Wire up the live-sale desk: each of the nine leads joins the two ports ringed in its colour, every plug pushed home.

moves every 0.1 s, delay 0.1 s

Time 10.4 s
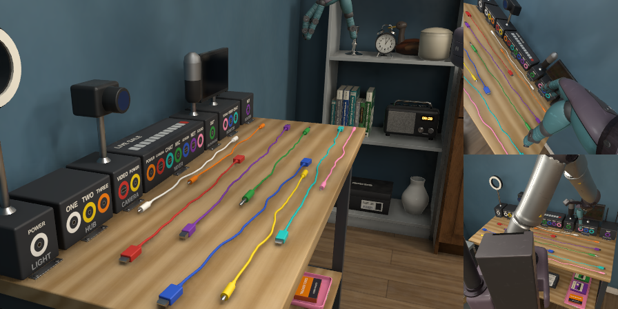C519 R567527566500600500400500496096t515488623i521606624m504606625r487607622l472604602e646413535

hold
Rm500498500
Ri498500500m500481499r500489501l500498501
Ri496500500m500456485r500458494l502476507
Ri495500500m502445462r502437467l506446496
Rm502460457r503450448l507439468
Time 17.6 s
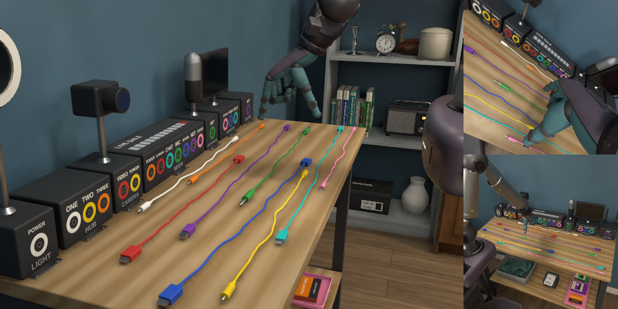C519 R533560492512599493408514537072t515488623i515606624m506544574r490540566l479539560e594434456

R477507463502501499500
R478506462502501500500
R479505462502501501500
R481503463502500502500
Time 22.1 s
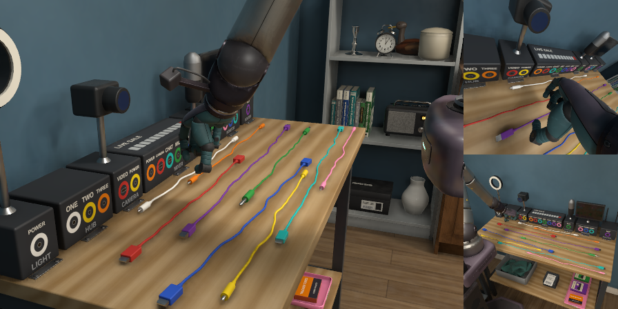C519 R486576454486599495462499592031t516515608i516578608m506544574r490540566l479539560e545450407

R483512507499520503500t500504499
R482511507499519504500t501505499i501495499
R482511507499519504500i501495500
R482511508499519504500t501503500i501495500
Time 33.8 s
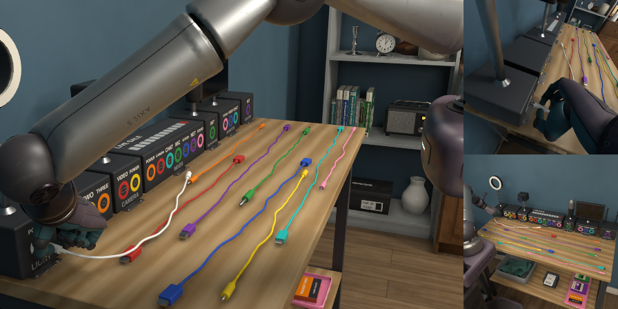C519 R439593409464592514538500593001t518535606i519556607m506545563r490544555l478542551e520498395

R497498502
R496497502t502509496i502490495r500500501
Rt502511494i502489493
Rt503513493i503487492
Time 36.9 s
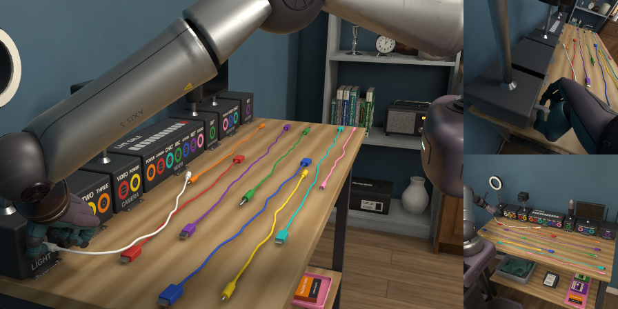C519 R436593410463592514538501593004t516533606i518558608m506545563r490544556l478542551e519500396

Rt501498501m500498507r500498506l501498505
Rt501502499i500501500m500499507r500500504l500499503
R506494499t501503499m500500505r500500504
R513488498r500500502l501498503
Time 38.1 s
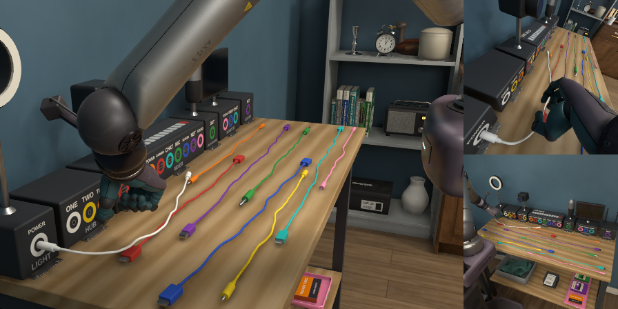C519 R462583422466593513537501593009t518530606i518564608m506543574r490541565l479539559e530470400

R540497571
R535498574499500497500
R531499575e504487530
R529500576499499497500e502492530
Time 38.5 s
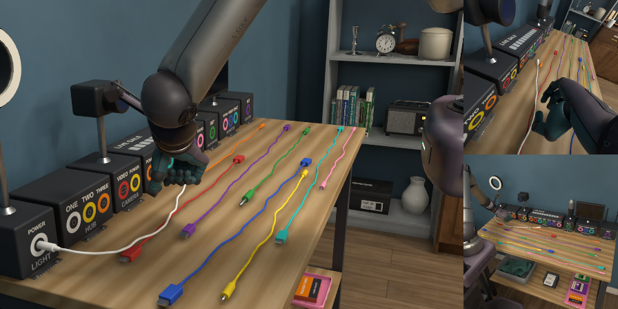C519 R476582445468594512537501593009t518530606i518564608m506543574r490540566l479539559e534461409

R525501576
R521503578500499498500
R513506579500500498500
R507510579500500498500
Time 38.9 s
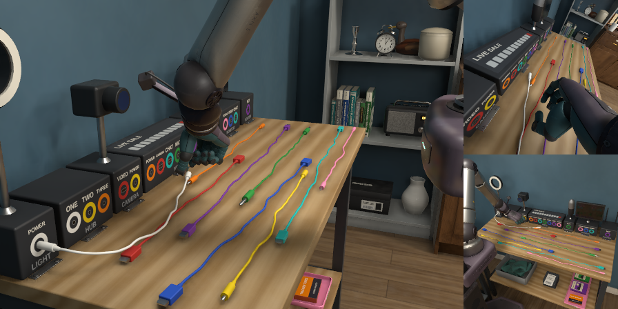C519 R484583471471595511536501593009t518530606i518564608m506543574r490540566l479539559e534459420

R501513571499500498500e489519541
R499515559
R499516543
R500516528500500499500
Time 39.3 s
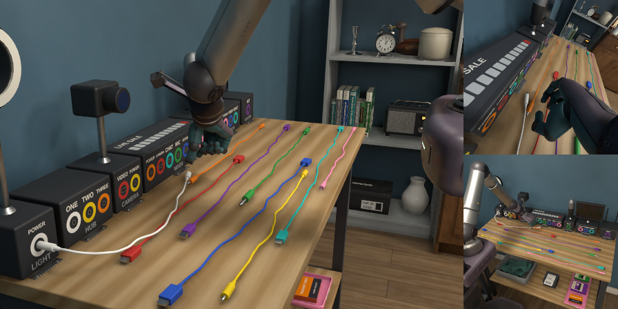C519 R485586493473596510536500593009t518530606i518564608m506543574r490540566l479539559e531465434

R500513515
R500508507
hold
hold
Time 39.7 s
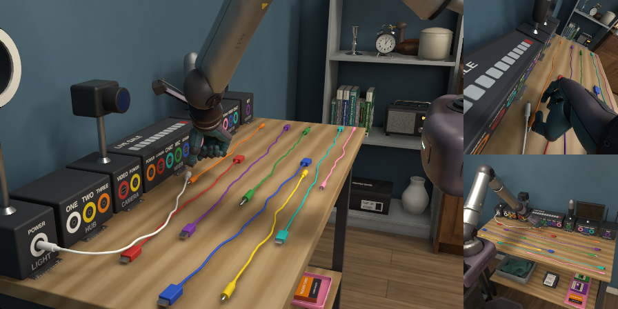C519 R485592502474596509536500593009t518530606i518564608m506543574r490540566l479539559e529469439

hold
R500500500
R493501502
R485503504
R478506507
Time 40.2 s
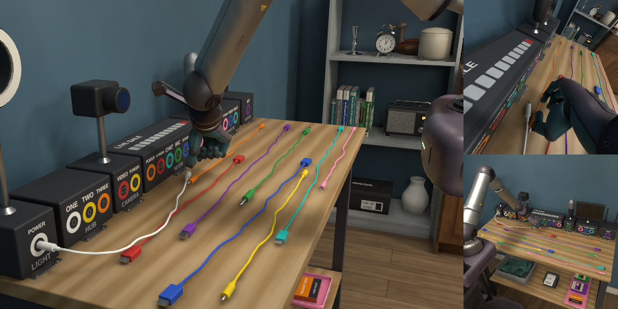C519 R484592502474596510536500593009t518530606i518564608m506543574r490540566l479539559e528470439

R475508507
R480514506
R487518504
R495519502
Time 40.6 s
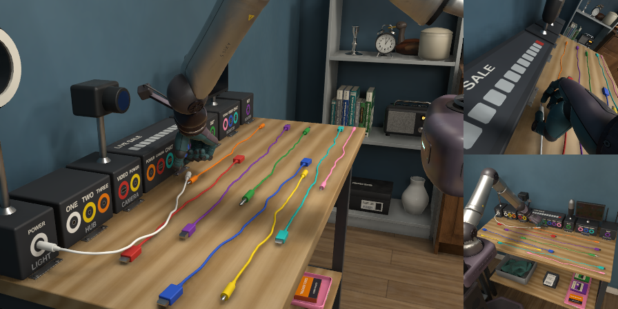C519 R477595505474596510536500593009t518530606i518564608m506543574r490540566l479539559e526475443

R499516500
R504510498
R508505497
R513501495e498498488
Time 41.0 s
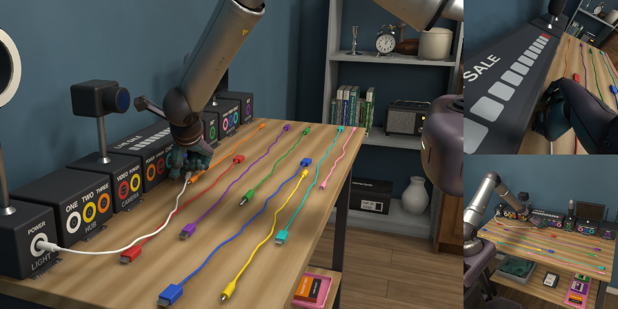C519 R475601505474596510536500593009t518530606i518564608m506543574r490540566l479539559e524480444

R518499494e499495486
R522499492e500493485
R525499491e500493486
R524499492e500493486
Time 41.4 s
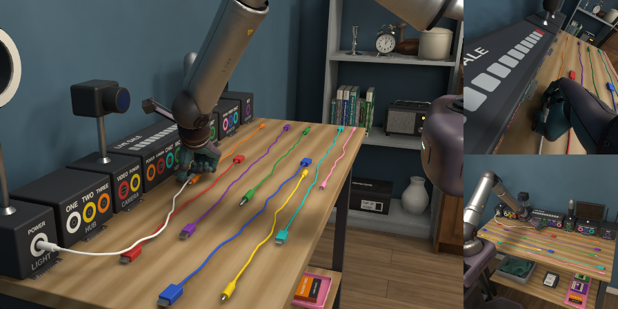C519 R480601503474596510536500593009t518530606i518564608m506543574r490540566l479539559e524479440

R522499492e500494487
R518499494e500496489
R514499495500501500500e501496493
R510492497501507500500e504493502
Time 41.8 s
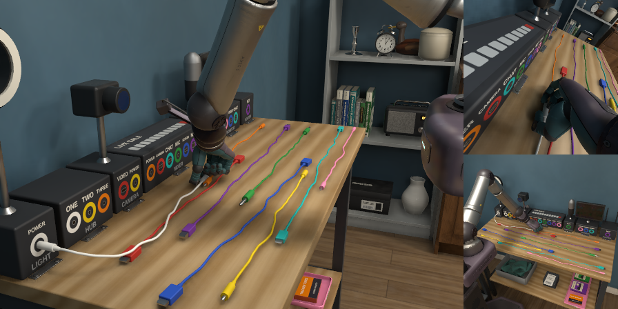C519 R487601500474596510536500593009t518530606i518564608m506543574r490540566l479539559e524477435

R508484497500515499500e508488510
R513477493499526499500
R520474488498535498500
R529476483498540498500
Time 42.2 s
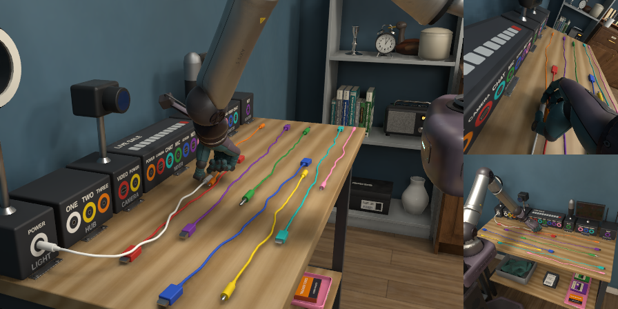C519 R490597499476596514549500587009t518530606i518564608m506543574r490540566l479539559e526473436

R532478481497542497500
R525484482497543498500e507497521
R513490485496543498500e505508536
R493498493496542498500e500526548
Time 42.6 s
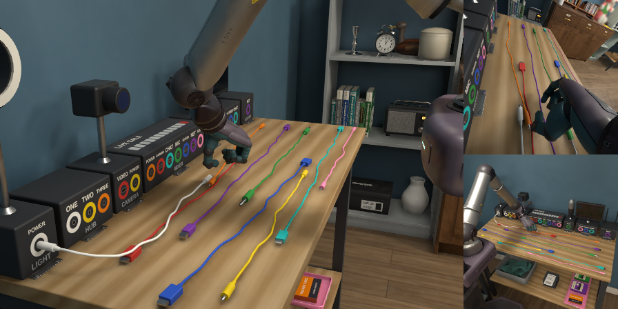C519 R500590494486597520583500556009t518530606i518564608m506543574r490540566l479539559e530468440

R478505502496540499500e496543554
R474511506497535499500e495550548
R479512506498528500500e496546537
R489509504499517500500e498531523
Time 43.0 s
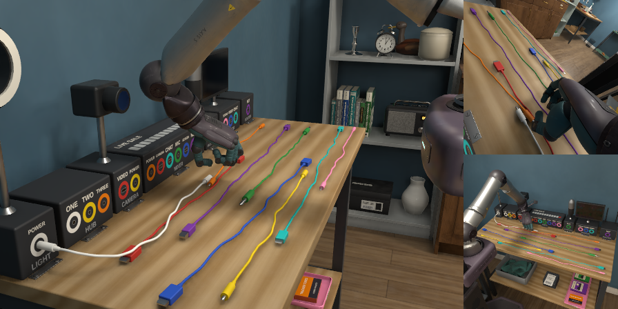C519 R496590493498598520599500512009t518530606i518564608m506543574r490540566l479539559e529479456

hold
hold
hold
hold
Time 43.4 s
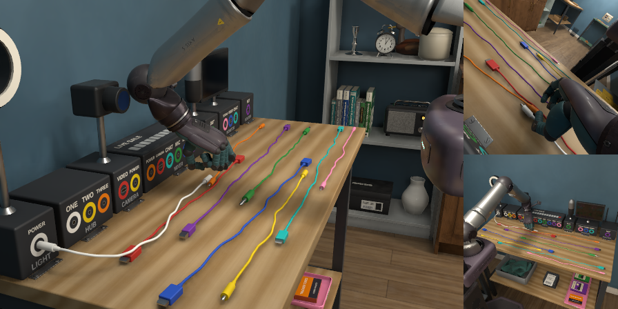C519 R493593494501598520600500497009t518530606i518564608m506543574r490540566l479539559e529486462

R496503496500505500500e498511504
R491506491500510500500i500499500e497520507
R487509488500514500500e497528510
R485511487500515501500e497531511
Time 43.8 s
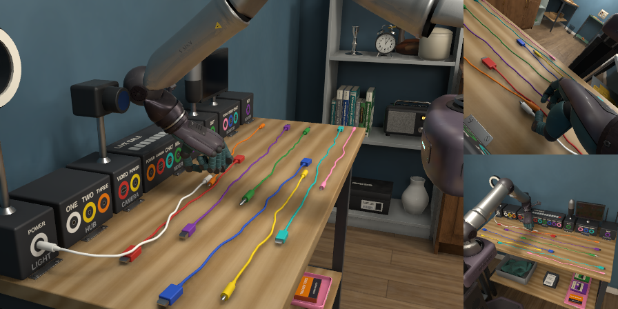C519 R491594492502598520600500491009t518530606i518564608m506543574r490540566l479539559e528489463

R485515486499515501500e497534511
R500500499500500500500 B500500500
hold
hold
R500500500
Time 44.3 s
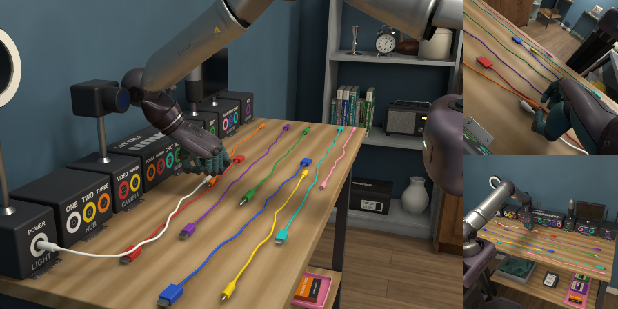C519 R491595492503598520599500487009t518530606i518564608m506543574r490540566l479539559e528492464

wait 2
R500501499
R500502499e502503505
Re503504508
R500503499
hold
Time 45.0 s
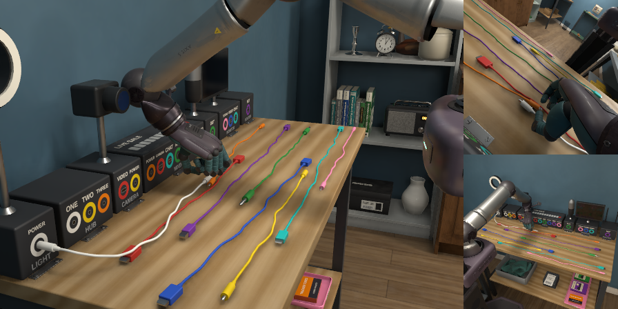C519 R491595492503598519599500487009t518530606i518564608m506543574r490540566l479539559e529493466

hold
hold
R500496499
R500492498
R499486496
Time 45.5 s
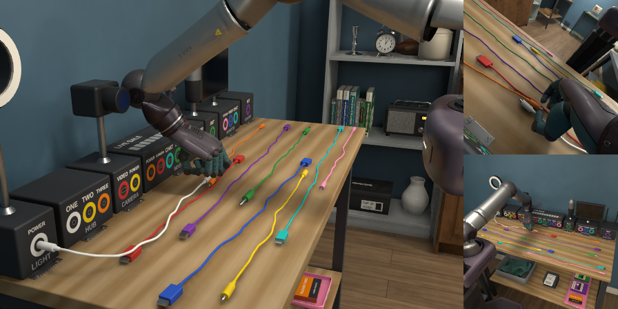C519 R491595492503598519599500487009t518530606i518564608m506543574r490540566l479539559e529493466

R498479493
R497476489
R497476488
R496482490
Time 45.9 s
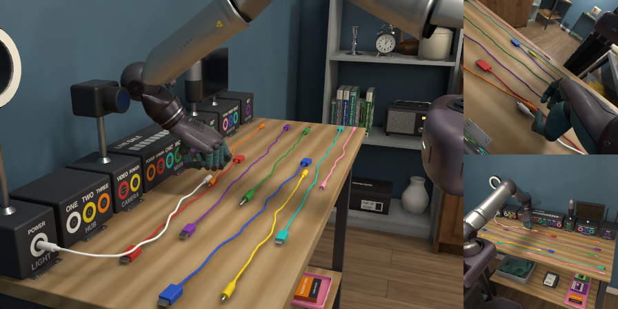C519 R491591491504598519599499487009t518530606i518564608m506543574r490540566l479539559e530489466

hold
hold
hold
hold
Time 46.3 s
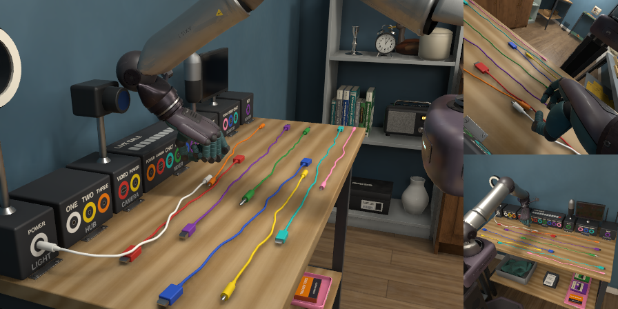C519 R490586488503598520599500487009t518530606i518564608m506543574r490540566l479539559e531486465

R500494505500504500500t500498500i500502500
R499491510500508500500
R499501516500513500500
R500516516500515500500e501531518
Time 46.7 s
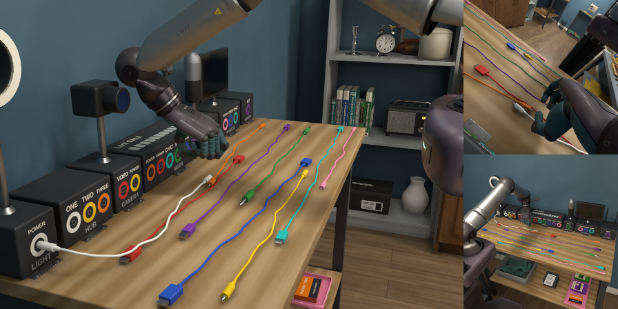C519 R489585490504598519598500482011t518528606i518565608m506543574r490540566l479539559e531487465

R501524512499515500500
R501523508499512501500
R501515504500508501500
hold
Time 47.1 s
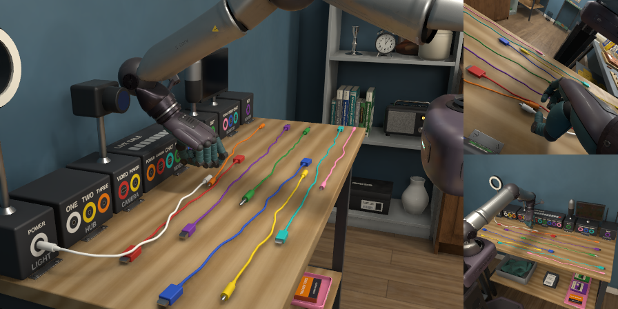C519 R489592494507598518594500466011t518528606i518566608m506543574r490540566l479539559e531496471

hold
R501500499500500500500
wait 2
R498504494t500502499i500498499
R496508488t500507497i501493497m500500498r500500498l500501499
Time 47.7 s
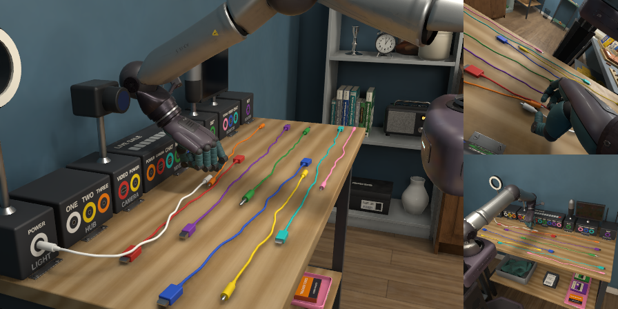C519 R489593494507598518593500465011t518528606i518566608m506543574r490540566l479539559e531498471

R493513483t500503499i500497499m500500499r499500500l500501500
R493515483t500508498i501493498m500500497r500500498l500501498e495518498
R496518489t499497502i499503502m500500501r500500501l500500501
R499520495
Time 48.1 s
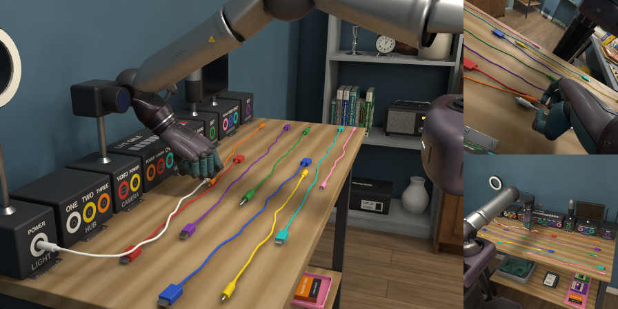C519 R487596490507598518593500464003t518534604i518560606m507543573r490540565l479539558e529501470

R503516504t500495502
R506509512
R508503518
R510500522
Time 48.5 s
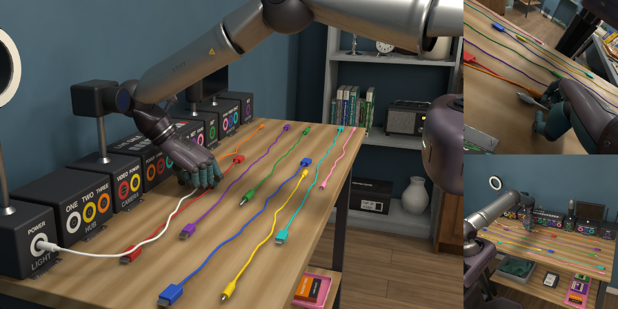C519 R487602490507598518594500465008t517530606i518564607m507543574r490540566l479539559e529506471

R509501519
R507502514
R504502509
hold
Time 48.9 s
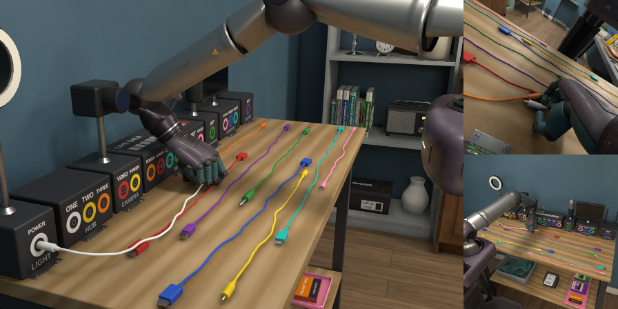C519 R489602496507598518594500465008t517531606i518564607m507543574r490540566l479539559e531507473

Ri500500501
hold
Rt501499502
hold
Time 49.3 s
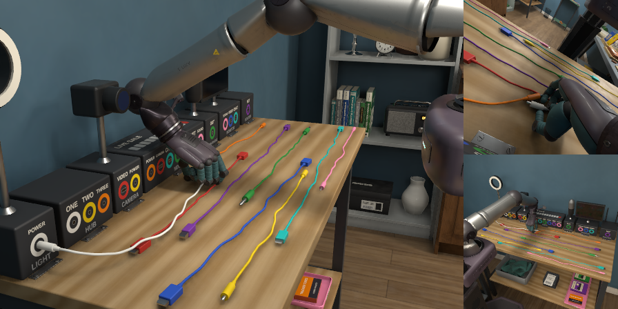C519 R490602497507598518594500465008t517531606i518564607m507543574r490540566l479539559e531507473

hold
R502501502t500504500i500495500
hold
Rt500504500i501495500
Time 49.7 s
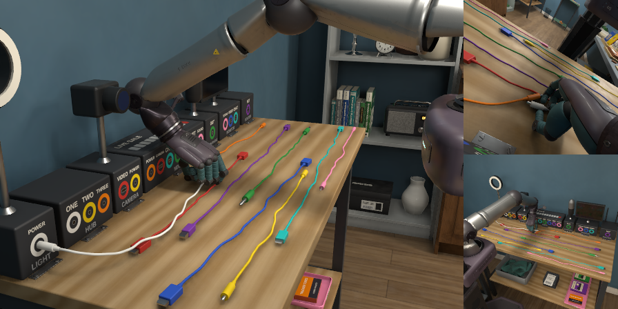C519 R490602497507598518594500465007t517531606i518563608m507543574r490540566l479539559e531507473

R502500502i501495500
Ri500495500
Rt500498500i500499500
Rt501507496i501492495m500500499r500500499l500500499
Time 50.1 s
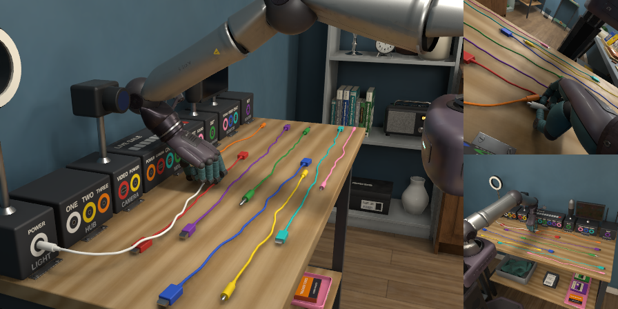C519 R490601497507598518594500465002t517534606i518558608m507543574r490540566l479539559e531507474

R501499501t502515492i503485491m500500497r500500497l500500497
R501497501t503520488i504481487l501500497
R501495501i504482489m500500497r500500497
R501492501m500500497r500500497l501501498
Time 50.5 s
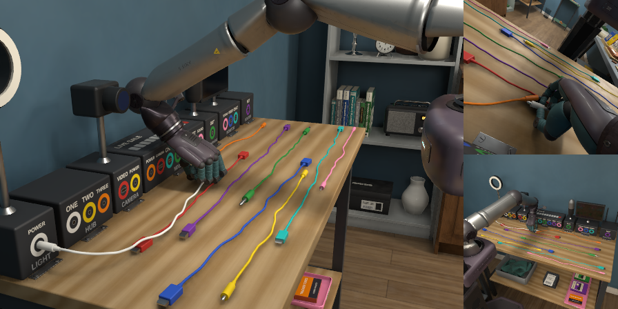C519 R490601497507598518594500465000t518536605i519556607m507543571r490540563l479539557e531506474

R501488500m500500497l501500498
R503481497500497500500m500500497r500500497l500500498
R505477495500494499500m500500497l500500498
R504481495500494499500i504482488m500500497r500501497l500500498
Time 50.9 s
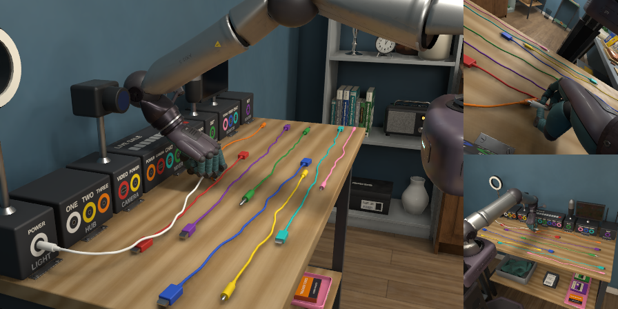C519 R490597497507598518594500466000t518537605i519556607m507543567r490540560l479540554e532503474

hold
Rm500501498r500501498l500501498
hold
hold
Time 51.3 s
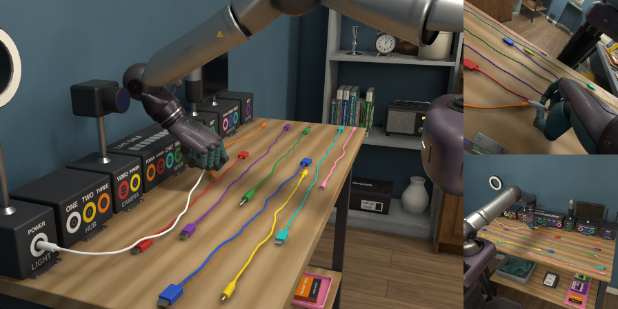C519 R491594496507598518595499470000t518537605i519556607m507544564r490541557l479541552e533499474

Rm500501499r499501499l500501499
hold
R501499499
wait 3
R508485489499493500500
R517471477499486500500
R525460464499481499500
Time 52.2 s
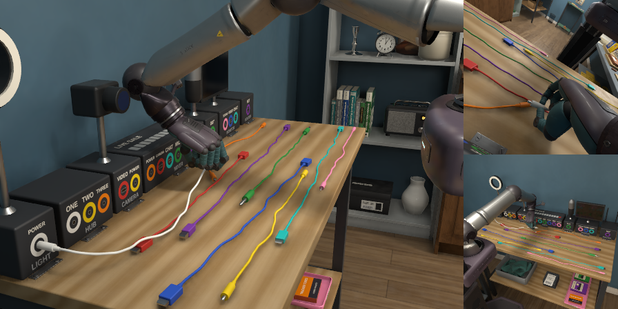C519 R491593495507598518596499472000t518537605i519556607m507545563r490542556l478542551e533497474

R530459456500478499500
R531460451500477498500
R530462448500476498500
R523467444500476497500
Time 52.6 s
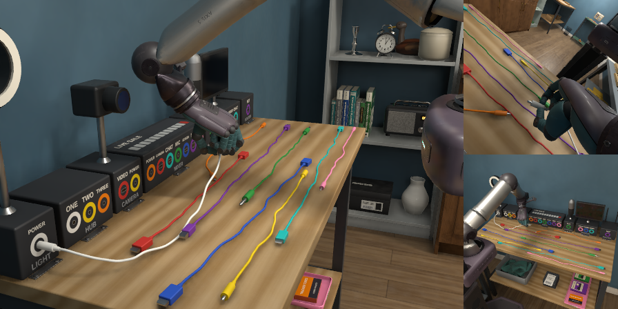C519 R498581484503598519600498492000t518537605i519556607m507545563r490542556l478542551e539476470

R514472439500477497500
R502481436500477497500
R491488434500477497500
R483495434500476497500
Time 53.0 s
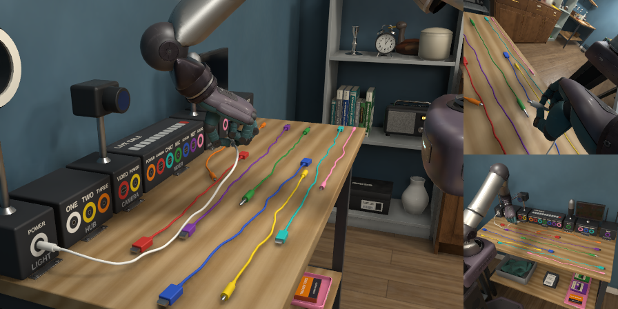C519 R505570462500598520597495523000t518537605i519556607m507545563r490542556l478542551e542464461

R477499435500476498500
R471505439501476498500
R464512445501477498500
R457520455501477498500
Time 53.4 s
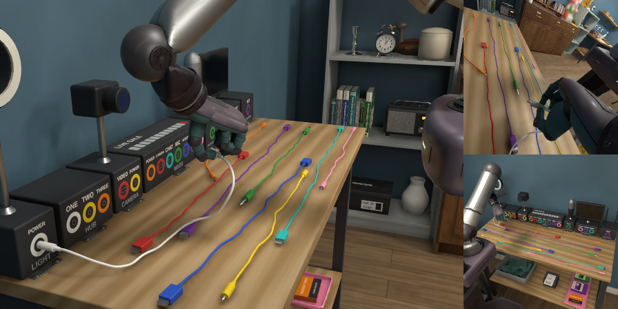C519 R497569441497598520587492549000t518537605i519556607m507545563r490542556l478542551e534466449

R451527465501476499500
R448532475501476499500
R446535482501476500500
R444536488502476500500
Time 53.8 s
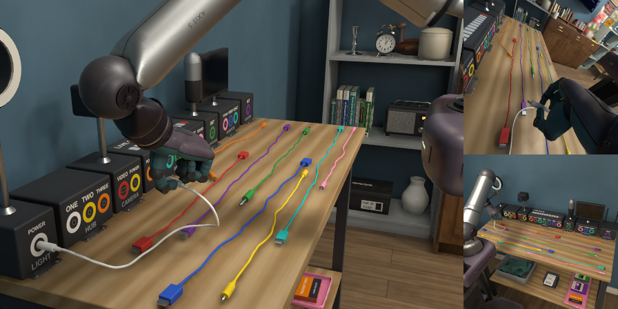C519 R481577427495598520570490570000t518537605i519556607m507545563r490542556l478542551e524478437

R444535491502476500500
R448529497502478500500
R453522501501482500500
R463514506501486501500
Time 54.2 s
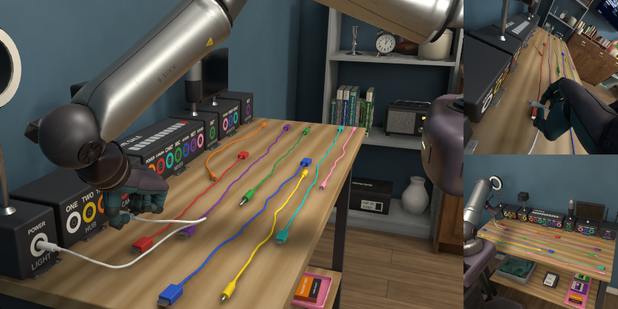C519 R463589423491598520549487586000t518537605i519556607m507545563r490542556l478542551e517493427

R472509508501489501500
R483504507
hold
hold
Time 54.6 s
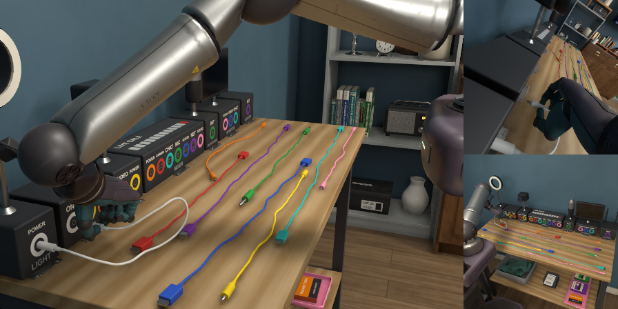C519 R452593424488597519537486592000t518537605i519556607m507545563r490542556l478542551e516500424

hold
hold
hold
hold
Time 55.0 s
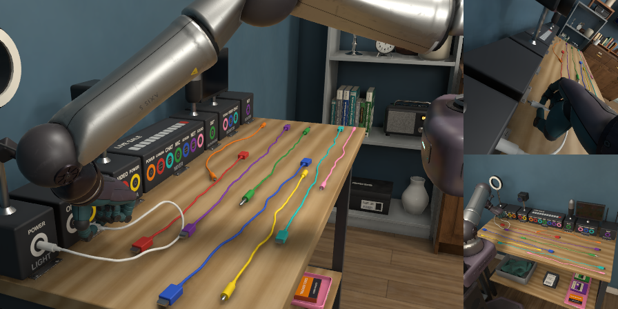C519 R451593425488597519536486592000t518537605i519556607m507545563r490542556l478542551e515500424

R502499501
hold
hold
R501499501
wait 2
R500499502501503501500
R498499502501507502500
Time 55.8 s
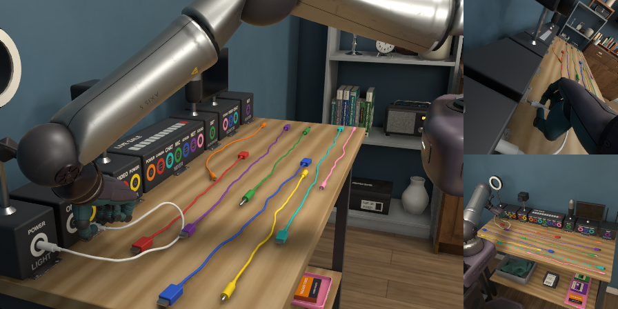C519 R451593425487597519536486592000t518537605i519556607m507545563r490542556l478542551e516500424

R496500502501507503500
R495499503501505502500
R496499503
R496499503
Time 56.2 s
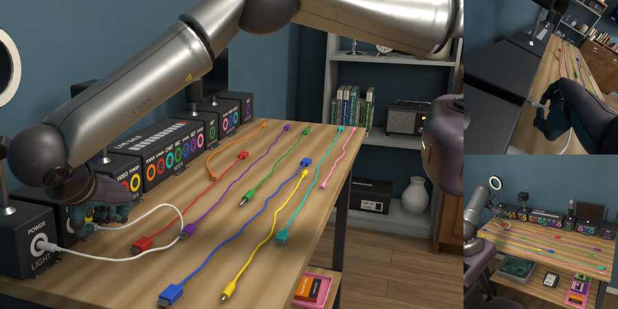C519 R449593426487597522543486589000t518537605i519556607m507545563r490542556l478542551e515502422

R497499502
R497499502
R497499502
R497499502
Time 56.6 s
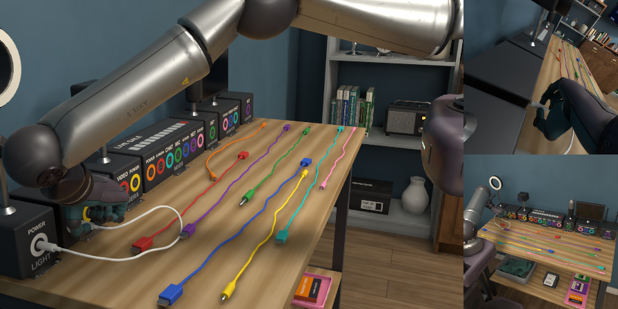C519 R448593426487597522543486589000t518537605i519556607m507545563r490542556l478542551e515504422

R496498502
R496498502
hold
R498499502
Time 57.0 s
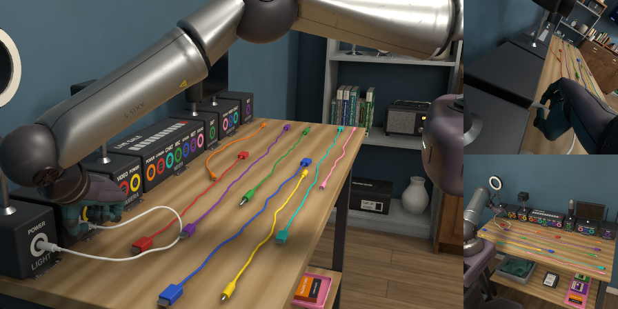C519 R447593427487597522543486589000t518537605i519557607m507545563r490542556l478542551e515505421

hold
hold
hold
R497498502
R495498503
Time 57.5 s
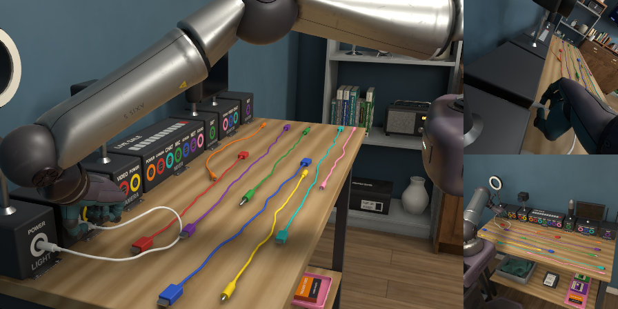C519 R447593427487597522543486589000t517537605i519557607m507545563r490542556l478542551e515506421

R493498504
R492498504
R492498504
R492498504500500501500
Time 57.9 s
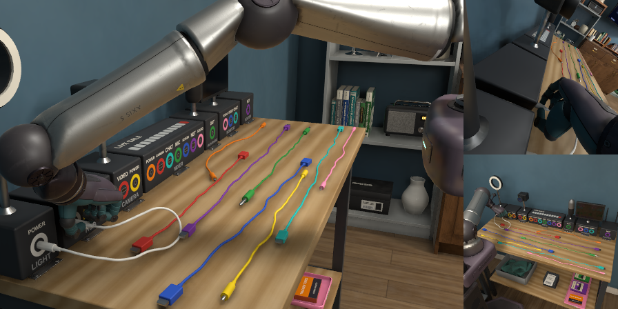C519 R445593427487597522543486589000t517537605i519557607m507545563r490542556l478542551e515507420

R492498504
R494498503
R499499502
R503499501
